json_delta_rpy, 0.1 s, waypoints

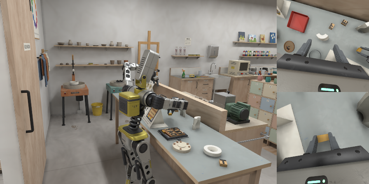R 534 152 64, 22 50 -84, 91 -42 -1, 35. L 532 415 334, 48 19 -86, -5 -97 -25, 70. Base. Camera -821 -1279 745, 53 81 -23, 84 -54 2

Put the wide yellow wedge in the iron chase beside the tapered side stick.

{"right": {"position": {"x": -16.3, "y": -25.1, "z": 10.0}, "rotation": {"roll": -2.0, "pitch": -3.6, "yaw": 6.8}, "grip": 0.22}, "left": {"position": {"x": 0.3, "y": 0.2, "z": -0.3}, "rotation": {"roll": -0.3, "pitch": -0.2, "yaw": -0.1}}, "base": {"forward": -0.3, "left": 0.1, "turn_left": 0.0}}
